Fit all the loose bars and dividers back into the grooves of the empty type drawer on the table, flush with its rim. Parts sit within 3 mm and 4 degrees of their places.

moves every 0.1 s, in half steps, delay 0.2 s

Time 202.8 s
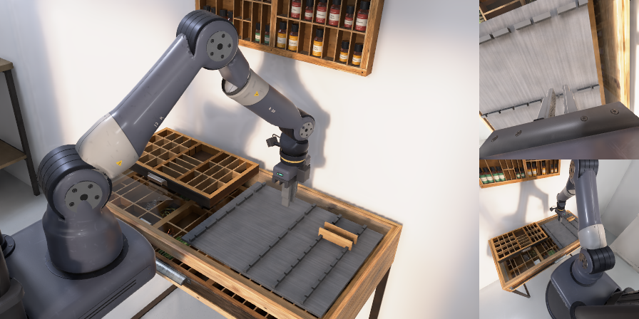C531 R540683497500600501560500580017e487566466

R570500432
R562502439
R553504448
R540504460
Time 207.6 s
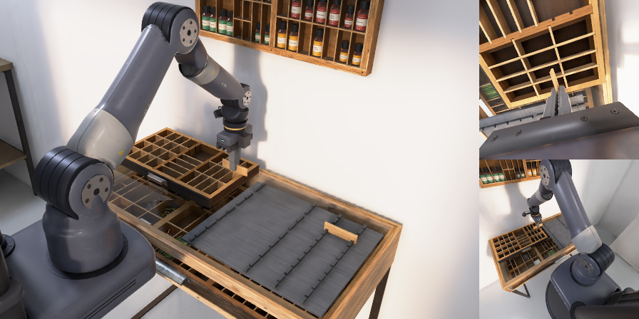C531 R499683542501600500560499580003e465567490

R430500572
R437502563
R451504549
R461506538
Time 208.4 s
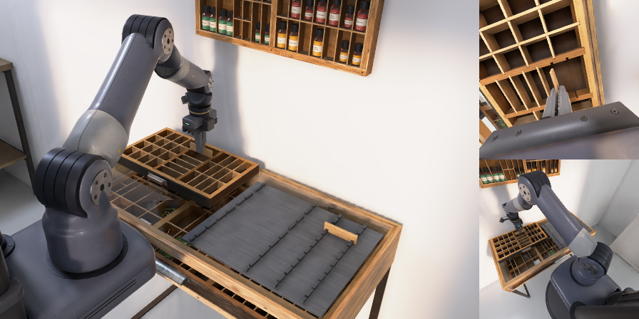C531 R474684569500600500560500580003e452577503

R501498498
hold
R501498498
hold
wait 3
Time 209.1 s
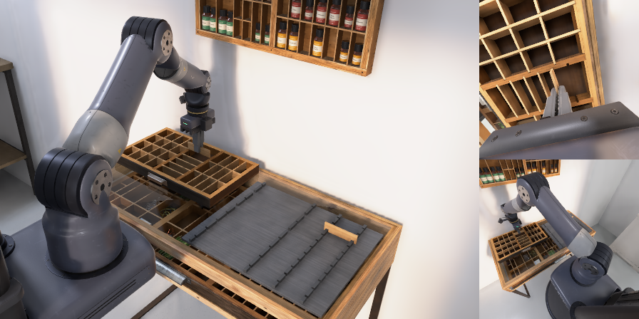C531 R473685570500600501560499580003e451578504

hold
R499500497
R499502497
R499508497
R501512498
R501508498
hold
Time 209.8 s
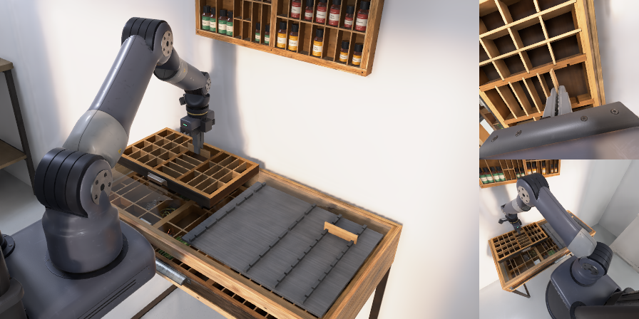C531 R473686570500600501560499580003e451579505

R499500497
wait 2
R499508497
R499516497
R499520497
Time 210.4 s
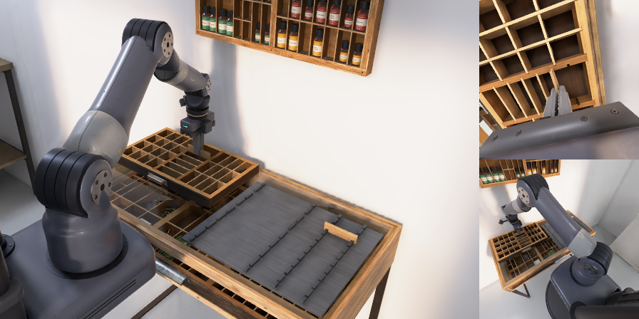C531 R473687570500600501560499580003e451579505

R499522497
R499522497
R499520497
hold
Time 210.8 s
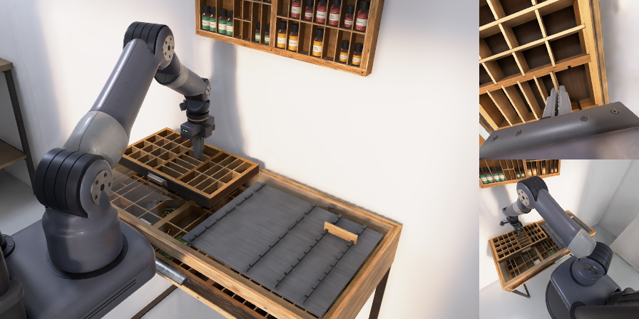C531 R473691570500600501560499580003e452581506

hold
R499506497500500500514
hold
hold
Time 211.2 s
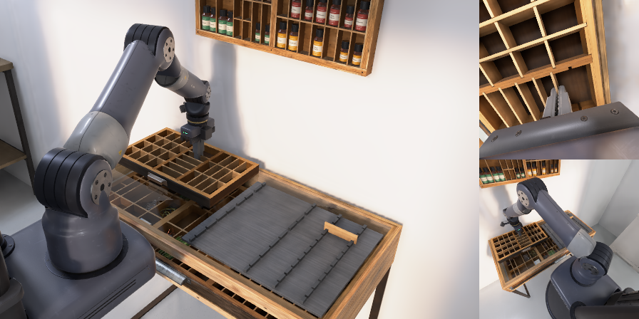C531 R473693570500600501560499580004e452583507

R501496498
hold
R501496498
R501496498
hold
R501492498
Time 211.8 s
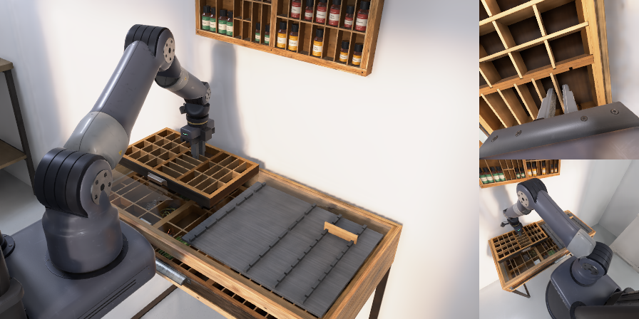C531 R473694570500600500560499580017e452583507

R501472498
R502454496
R508452488
R519462480
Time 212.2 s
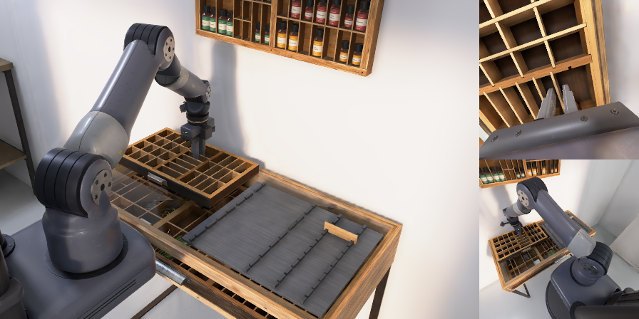C531 R473691570500600501560499580017e452581506

R532480467
R546492454
R564498440
R573498429
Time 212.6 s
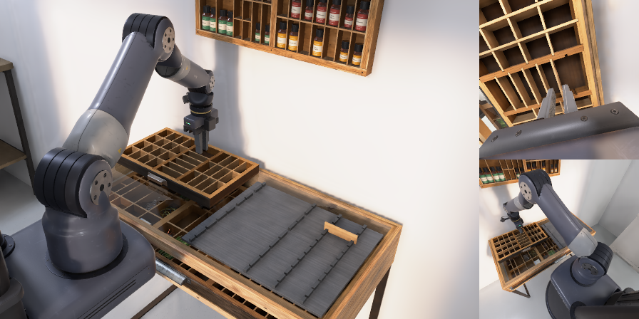C531 R477683567500600501560499580017e453575502

R579498423
R579498423
R579498423
R575498426
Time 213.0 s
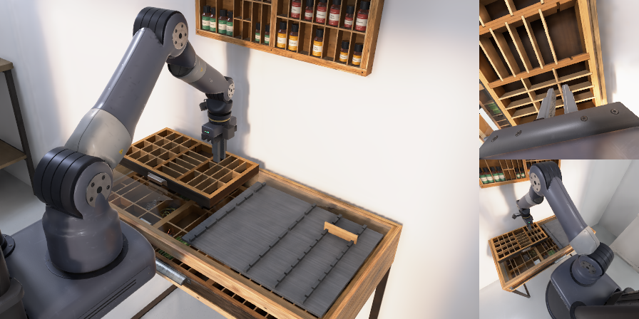C531 R492683552500600501560499580017e461571495

R578498425
R578498425
R579498423
R578498425
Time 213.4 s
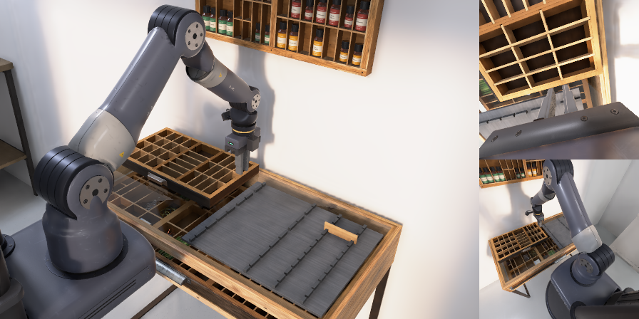C531 R509683536500600501560499580017e471568486

R577498427
R578500425
R578500425
R577498427
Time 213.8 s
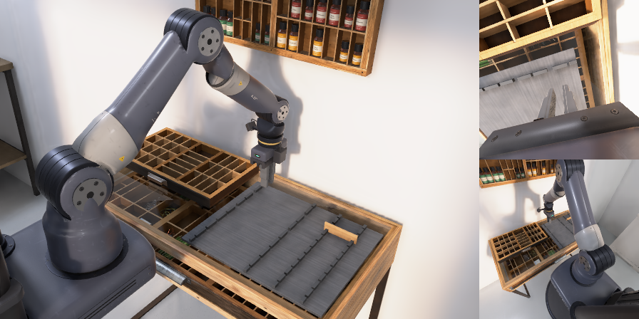C531 R527683519500600501560499580017e480568477

R578498425
R578498425
R578498425
R574500428
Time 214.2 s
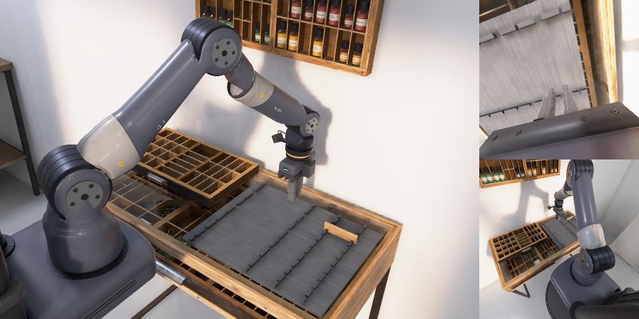C531 R544683503500600501560499580017e489570468

R565500437
R557502444
R544504457
R534504468
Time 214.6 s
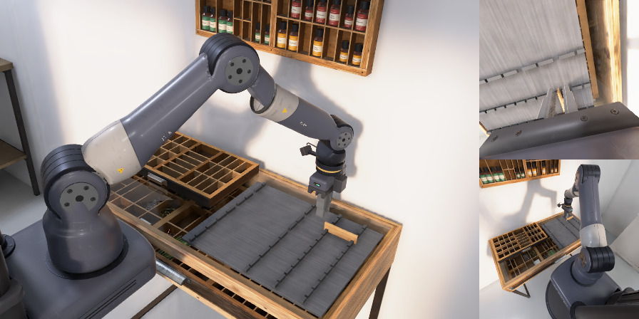C531 R561683487500600501560499580017e498576460

R523502476
R513502484
R505500494
hold
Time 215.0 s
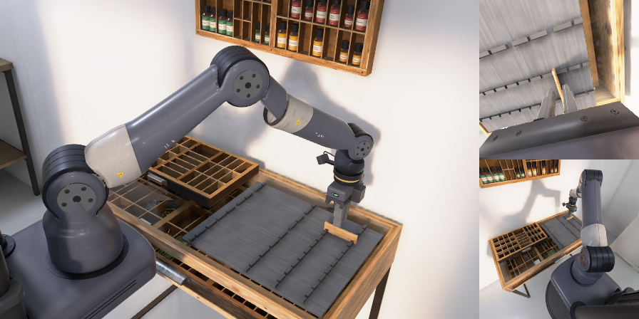C531 R569684480500600501560499580017e502580456

hold
R498498499
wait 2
R498510499
R498528499
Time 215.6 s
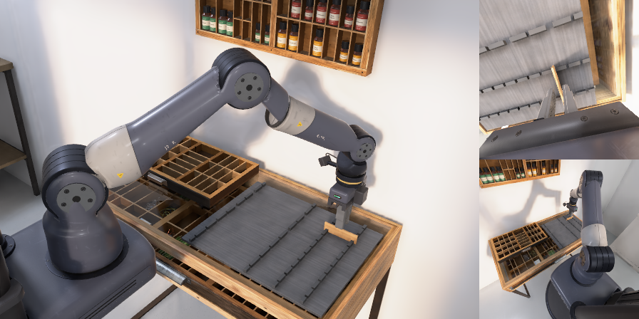C531 R570685479501600500560499580017e503581455

R498536499
R498528499
R498516499501500498483
R498508499
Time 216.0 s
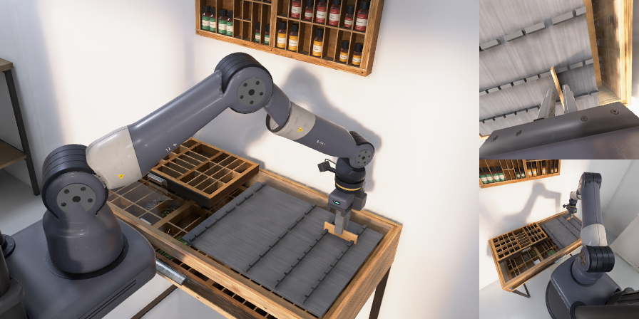C531 R570690479501600500560499580017e504583456

hold
hold
hold
hold
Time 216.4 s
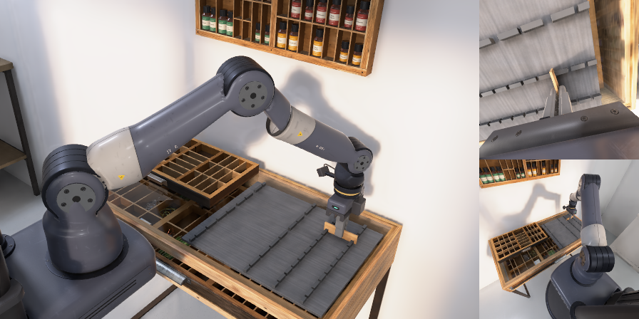C531 R570692479501600501560499580003e505585456

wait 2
R498488499
R498470499
R494456504
R487454513
R474464525
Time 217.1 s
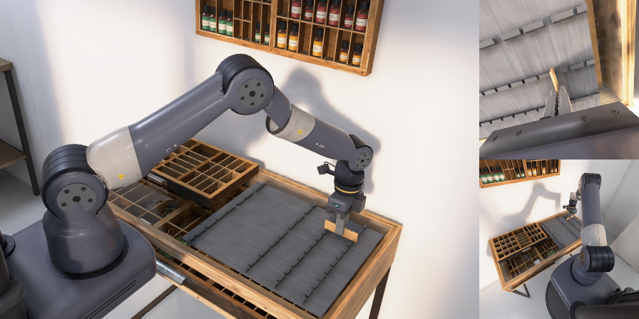C531 R570690479501600501560499580003e504583456

R461482538
R446494554
R433500567
R424498576
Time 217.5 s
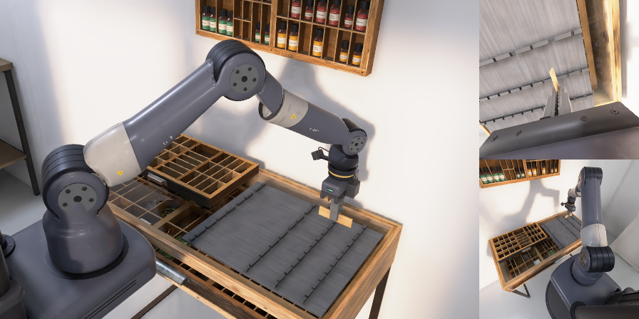C531 R565682485501600501560499580003e499577458

R426498577
R427498575
R424498576
R423498578
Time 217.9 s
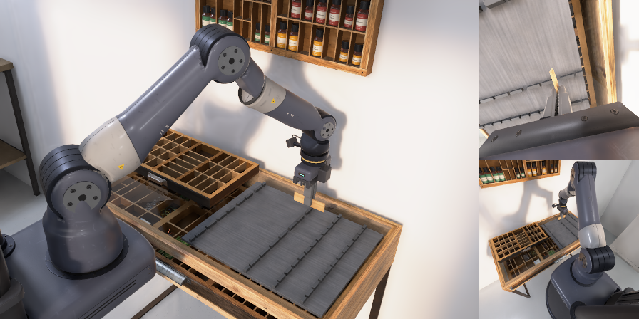C531 R550683501502600501560499580003e491572467

R424498576
R424500576
R427500575
R426498577
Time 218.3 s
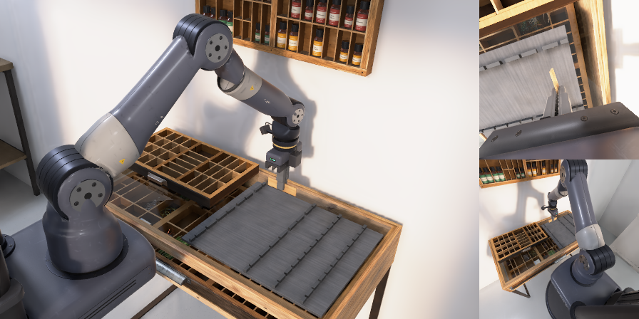C531 R533682518501600501560499580003e483569476

R425498574
R424500576
R426498577
R427498575
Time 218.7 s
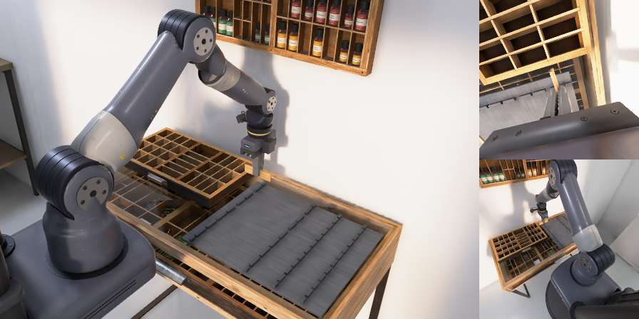C531 R516683535501600501560499580003e474570486

R427498575
R424500576
R426498577
R432500569
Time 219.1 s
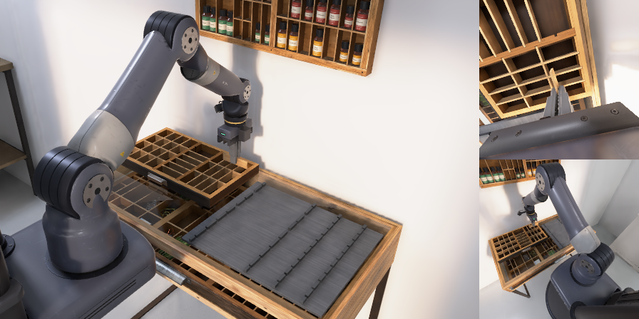C531 R500683553501600500560499580003e465573495

R437502563
R451506549
R463506538
R473506527
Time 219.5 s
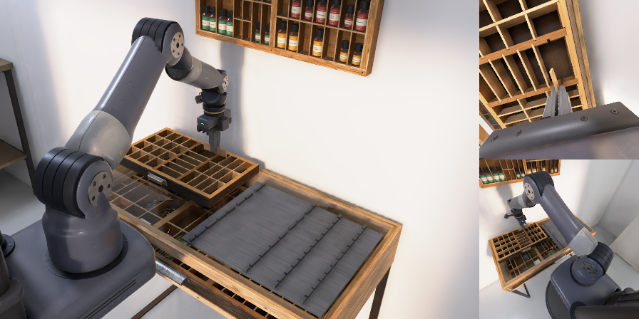C531 R484683569501600500560499580003e457579503

R483504516
R491502509
hold
hold
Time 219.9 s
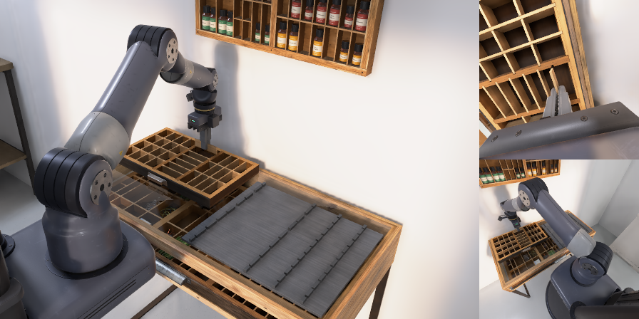C531 R478685576501600501560499580003e453583506

hold
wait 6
R501500498499500502500
R501502498
R499510497
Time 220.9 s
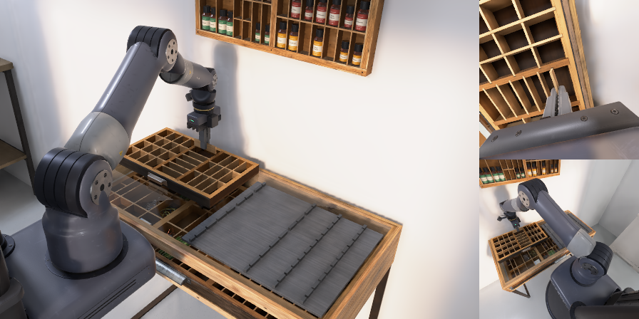C531 R477685576501600501560499580003e453584507

R499512497
R499508497
hold
hold
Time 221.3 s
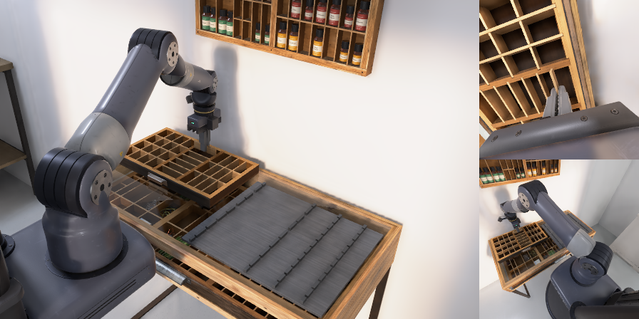C531 R477687576500600500560500580003e453585507

R501508498
R501516498
R501520498
R499522497
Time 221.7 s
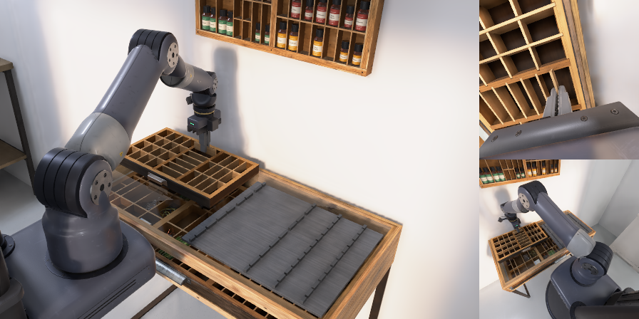C531 R477688576500600500560500580003e454586508

R499522497
R499518497
R501510498
hold
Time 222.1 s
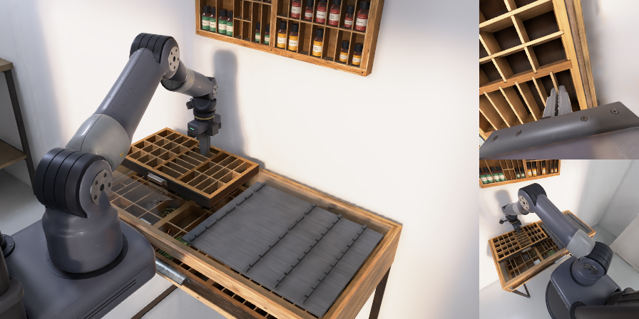C531 R477693576500600500560500580003e454589509

hold
R499506497500500500514
hold
R501502498
R501496498
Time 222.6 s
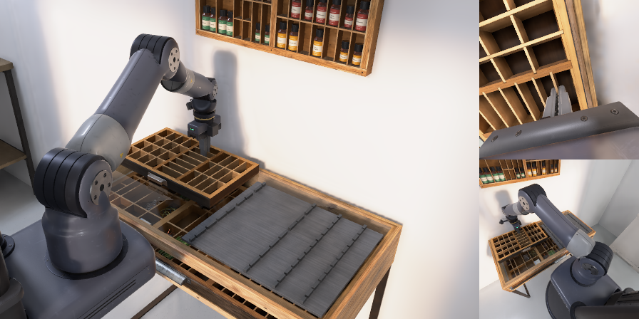C531 R477693576500600500560500580007e454589509

hold
hold
R501496498
hold
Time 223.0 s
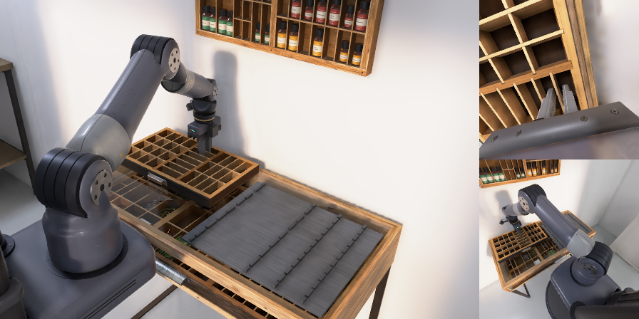C531 R477694576500600500560500580017e454589509

R501484498
R499460497
R502454492502500501540
R506468483502500501540
